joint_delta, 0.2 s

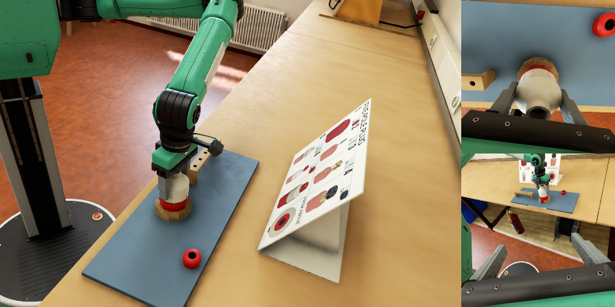R joints 18 71 16 140 -60 70 -12, 371 -232 366, 27 80 -54, 94 -34 -4, 110. L joints 106 47 -123 97 -81 68 77, 607 298 91, 0 0 -100, 52 -85 0, 68. Torso joints 770. Camera 1153 49 652, -65 47 -60, 50 86 13

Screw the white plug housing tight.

L497502504501496499236490
